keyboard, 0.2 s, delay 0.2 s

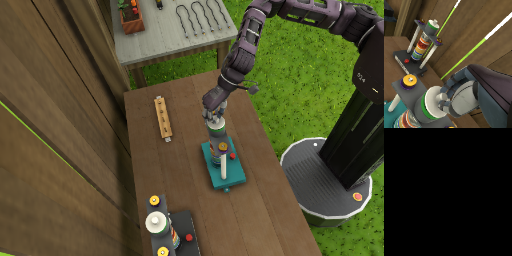R -1 746 522, -3 100 -9, -86 -7 -50, 11, tips 12 26 104, 20 49 105, 5 49 105, -9 36 47, -18 35 43. Base. Camera 1099, -9 83 55, 99 10 0

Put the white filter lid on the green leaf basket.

> x11 thumb -2 -10 3 index 2 9 4 middle 0 1 1
